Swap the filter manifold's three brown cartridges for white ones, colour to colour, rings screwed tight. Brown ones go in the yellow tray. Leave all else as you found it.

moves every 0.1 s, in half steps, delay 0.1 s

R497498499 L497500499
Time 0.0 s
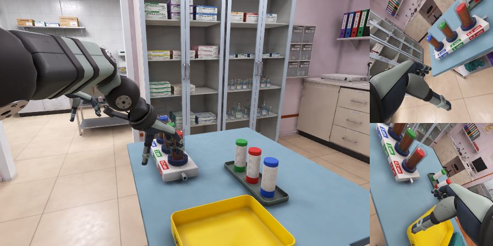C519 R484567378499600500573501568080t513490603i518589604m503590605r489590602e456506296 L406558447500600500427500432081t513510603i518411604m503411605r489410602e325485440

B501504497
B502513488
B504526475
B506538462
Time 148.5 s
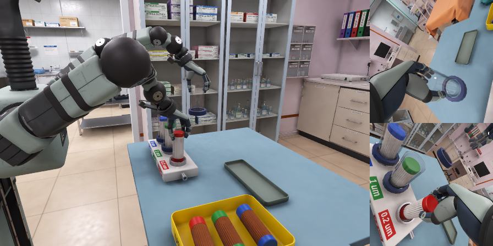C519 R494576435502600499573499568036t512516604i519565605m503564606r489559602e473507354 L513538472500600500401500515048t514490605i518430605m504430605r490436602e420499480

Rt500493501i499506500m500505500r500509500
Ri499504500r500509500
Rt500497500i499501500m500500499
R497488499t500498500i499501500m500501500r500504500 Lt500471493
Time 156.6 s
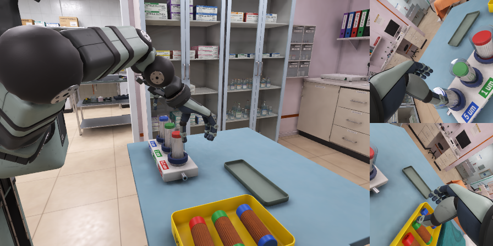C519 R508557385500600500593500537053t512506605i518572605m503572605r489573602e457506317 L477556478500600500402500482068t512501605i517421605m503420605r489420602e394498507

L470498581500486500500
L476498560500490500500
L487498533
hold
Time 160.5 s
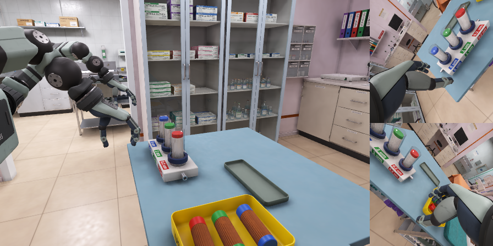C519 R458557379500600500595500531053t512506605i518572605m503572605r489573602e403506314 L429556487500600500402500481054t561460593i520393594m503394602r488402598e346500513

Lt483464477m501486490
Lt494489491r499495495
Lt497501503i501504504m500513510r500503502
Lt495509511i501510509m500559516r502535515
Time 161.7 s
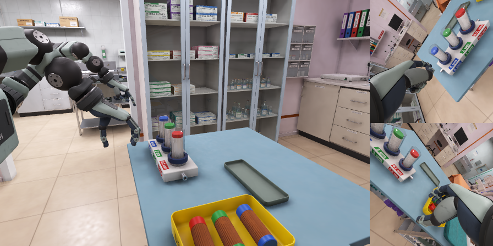C519 R458557379500600500595500531053t512506605i518572605m503572605r489573602e403506314 L429556487500600500402500481000t527433579i524407602m504467554r491469552e346500513

Rt541533491i502527492m500522500r500510499
Rt545552476i504540482m500540492r498529495
Rt524562463i504533482m500543484r496542483
Rt494555464m501533482r497535482
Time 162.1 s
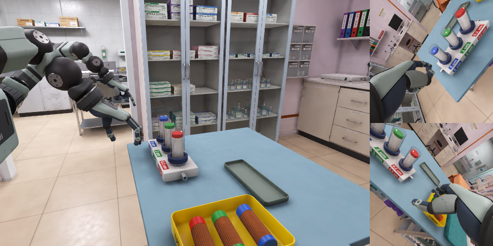C519 R458557379500600500595500531048t559543592i521605595m503603603r488592601e403506314 L429556487500600500402500481000t527435579i524408602m504466554r491468550e346500513

Rt485534477i501507493m501515489r498520486
Rt490513491i500503497m500505496
Rt495501502i501497503m500487509r500497502
Rt495492510i501487511m500441516r502463518
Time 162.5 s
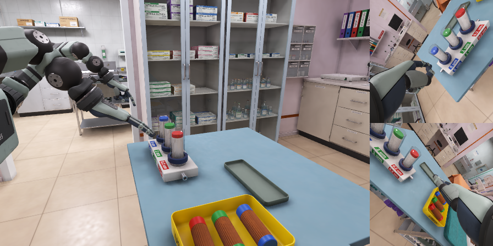C519 R458557379500600500595500531023t550586563i522617585m504626589r485620584e403506314 L429556487500600500402500481000t527435579i524408602m504466554r491468550e346500513

Rt488486514i502482514m501412488r505423504
Rt482482514i501480512m501427457r506419465
Rt482488507i501487507m501464450r504449451
Rt490493503i500492503
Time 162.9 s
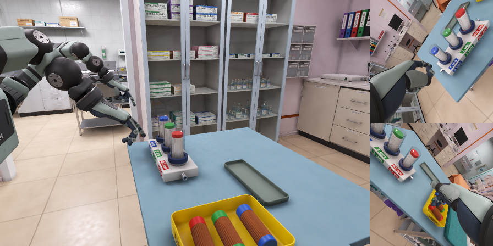C519 R458557379500600500595500531000t535571578i524597600m505535572r491535576e403506314 L429556487500600500402500481000t527435579i524408602m504466554r491468550e346500513

Rt496498500m500500491
Rt499498500m500500497r500500495
R503506505r500501496 L503506496
R514522520502498495500m500500499 L515524489502500495500
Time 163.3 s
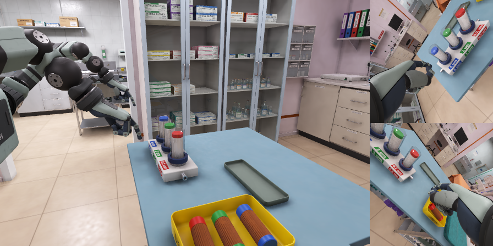C519 R458557379500600500595500531000t528567579i524592602m505533555r492531551e403506314 L429556487500600500402500481000t527435579i524408602m504466554r491468550e346501513

R529542533504494489500 L528544480502498490500
R539560546508490485500 L542562471503498483500
R545570552510488480500 L549572468505496478500
R546572556511486477500 L550574465506496475500
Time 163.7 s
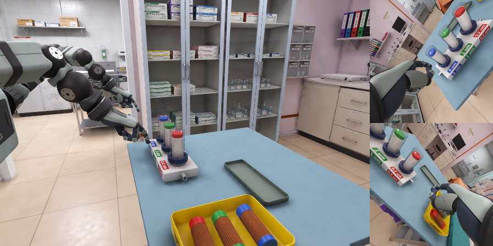C519 R465567387508600504593491535000t528566580i524592602m505533554r492532549e409511317 L437567482509600502402509480000t527435579i524408602m504466554r491468550e355504511

R546572556512484474500 L547574464507496472500
R546570556514484473500 L547574464506496471500
R545572554512486474500 L547574464507496472500e572556475
R548572555511486477500 L550574465506496475500
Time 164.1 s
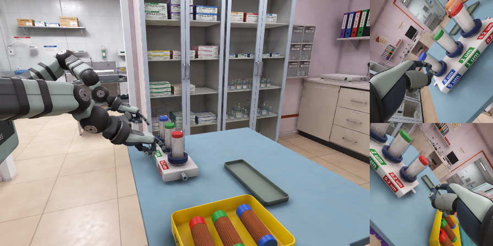C519 R476583399525596514585472544000t528566580i524592602m505533554r492532549e418521322 L449583475528596507407529478000t527435579i524408602m504466554r491468550e369513506

R545566552510488480500 L545570470505496478500
R536554543508492485500e531552532 L537556476504498485500
R523536529504496489500 L523536483502498490500
R507514514502498495500 L509514491
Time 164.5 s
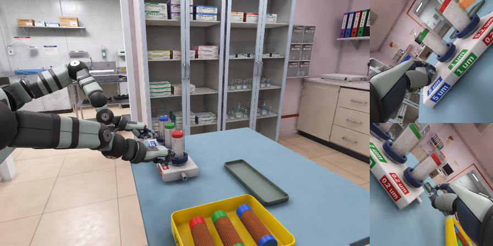C519 R485596409535591521578460547000t528566580i524592602m505533554r492532549e424530328 L459596469540591510412541477000t527435579i524408602m504466554r491468550e380523500

R498500505
hold
L496498502
hold
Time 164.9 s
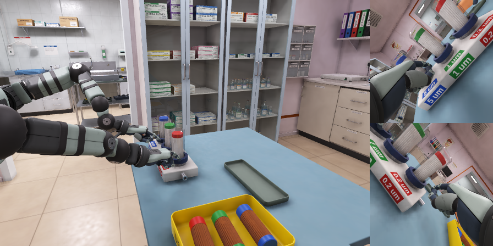C519 R486597410536591522577458548000t528566580i524592602m505533554r492532549e424531328 L459597468541591511413542476000t527435579i524408602m504466554r491468550e380523499

hold
R517516532500494500500 L527508520500496500500
R528532555500492500500 L547516538500494500500
R497528537500500500500 L513514536500500500500
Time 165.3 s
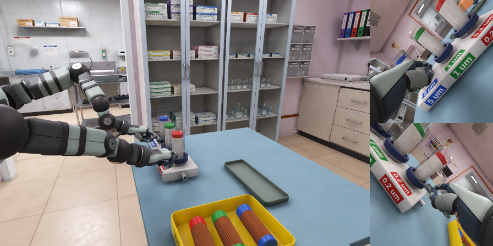C519 R488600414535591523576458550000t528566580i524592602m505533554r492532549e427533335 L463598471541591511413542475000t527435579i524408602m504466554r491468550e381525499

R451510508502510499500i500499501 L460504528500510500500i500499500
R416498514500514500500i502499501 L431496546500514500500i498500500e441484563
R411494540500514500500i502498501 L437496572499514498500i495500500e428490572
R439496576498514501500i506499500 L477500595499514498500i493500500e439500558
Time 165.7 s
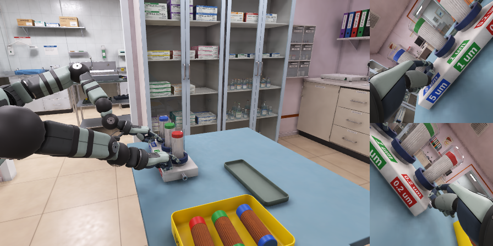C519 R480602416537591521580458543000t528566580i519591602m505533554r492532549e428532337 L457600476541591508411542483000t527435579i531409602m504466554r491468550e371522509

R478500594498514501500i507503499 L519504601498512501500i492497499e463512538
R520502584498514501500 L555506578498512501500i494495498e496518511
R537502555500514500500i503506498 L561502540500512500500i497495498e515518495
R503488525500506500500i500503499 L518486520i500497499
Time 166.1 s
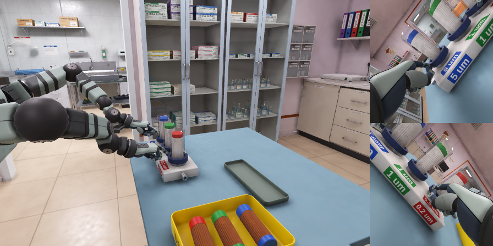C519 R477603435538591516584458535000t528566580i526591602m505533554r492532549e431535357 L462601495542591503410542491000t527435579i522410602m504466554r491468550e367525514

R462474498499496498500i499501500e499496498 L465472510500496500500i502498500
R453472434499486498500i498500500e491482416 L427474457500486500500
R481486376500480500500e474480348 L428486395500478500500i502500500
R552500371501478502500e468496358 L497498362502478499500
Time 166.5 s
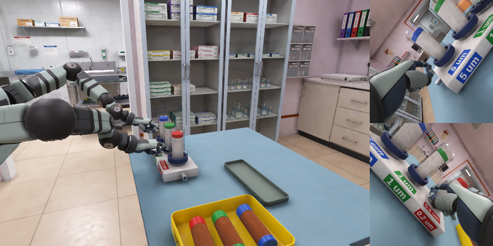C519 R472599428538591517582458539000t528566580i525592602m505533554r492532549e429532341 L454597491542591505410542487000t527435579i523408602m504466554r491468550e365520514

R612510409503478501500 L570504372502480499500
R606518476502482499500 L585518433500482500500
R552520526499488498500 L555524498500488500500
R484508532499500498500 L493512528500500500500
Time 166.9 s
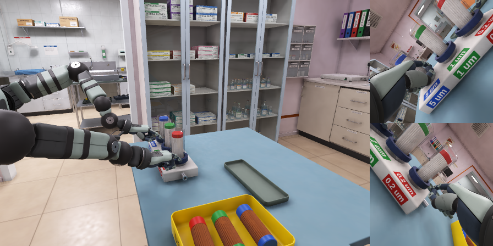C519 R490602414535591523576458549000t528566580i524592602m505533554r492532549e427535335 L466599471541591512413542475000t527435579i524408602m504466554r491468550e382524497

R438496509499510498500 L443498529499510498500
R415494512500514500500 L428494545500514500500
R415494540500514500500i505500500 L443496571500514500500i495501501e431488570
R441498577500514500500i506502500e522510574 L480500594499514498500i493498500
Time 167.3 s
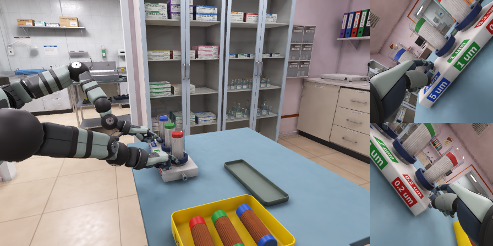C519 R479602416537591520580458543000t528566580i520589603m505533554r492532549e428533337 L457600477541591509411542483000t527435579i529411603m504466554r491468550e372520508

R477502595500516500500i506503499 L519506600497514499500
R519504582500516500500i504505499 L553506574498514501500i495495499
R538502557500514500500i503508497 L561500540500512500500i498494498
R504488527500506500500i500504498 L519486522i501496498
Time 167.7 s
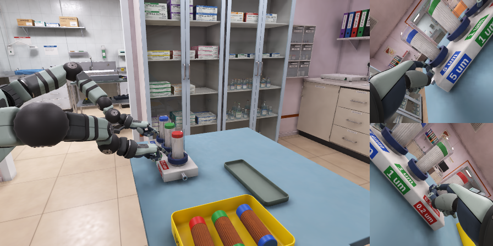C519 R477603434539591516584458535000t528566580i526590603m505533554r492532549e431537356 L462601495542591503410542491000t527435579i522410603m504466554r491468550e368523513

R462474498500496500500i499503499 L466472512502496499500i502498499
R454472436499486498500i498500500e490480418 L427474457500486500500i503499500
R479486377500480500500i498499501e472480347 L428486395500480500500
R550502372501478502500e465496357 L497498362503478501500
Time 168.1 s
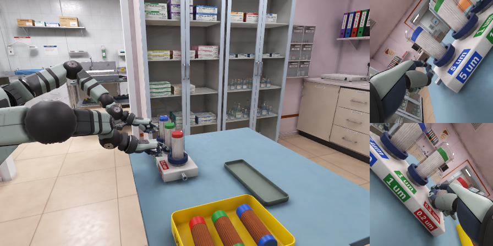C519 R472599428539591517582458539000t528566580i525594602m505533554r492532549e429534341 L454597491542591505410542487000t527435579i524407602m504466554r491468550e366518512

R610508410503478501500i499499500 L568504373502478499500
R606516476502482499500 L585518433500482500500
R555520527499488498500 L555524498498490501500
R485510529499500498500 L493512528499500498500
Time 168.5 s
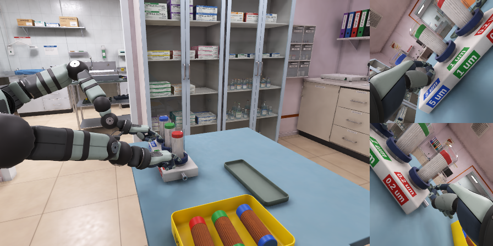C519 R490602414535591524576458549000t528566580i524592602m505533554r492532549e427536334 L466600471540591512413542475000t527435579i524408602m504466554r491468550e382523496

R439498507499510498500 L445500528499510498500e469490541
R415494512500514500500 L430494544502514499500i497501500e447482561
R413494541500514500500i503500500 L443496571500514500500e435486568
R441498577500514500500i504502500e523508576 L480500594497514499500
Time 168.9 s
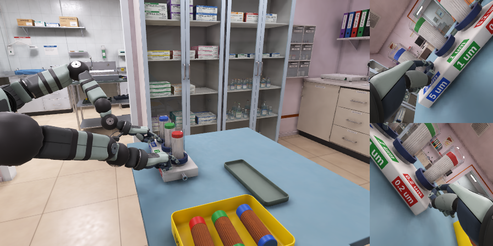C519 R479603416537591520580458543000t528566580i519589603m505533554r492532549e428535336 L457600477541591509411542483000t527435579i530411603m504466554r491468550e372519507

R478500594500516500500i504503499e522518598 L519506600497514499500i494495499
R520504584498516501500i505504499 L553506574500514500500i496493498
R538502557500514500500i504506498 L564502541501512502500i496492498
R506490526i503506498 L520486524i498495498
